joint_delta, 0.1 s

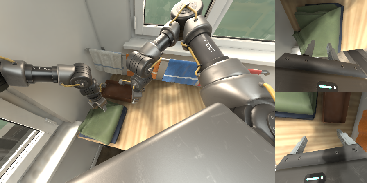R joints 106 21 -115 136 -71 -23 132, 444 -157 241, 35 5 -94, 89 -35 31, 100. L joints 100 5 -119 101 -60 5 126, 475 58 177, 0 0 -100, -86 -50 0, 40. Torso joints 796. Base. Head -25 53. Camera 119 -31 724, 55 -26 -79, -42 -91 0

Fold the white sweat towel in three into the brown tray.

R501497500501499500504500 L501502500504500498501500 B507500441
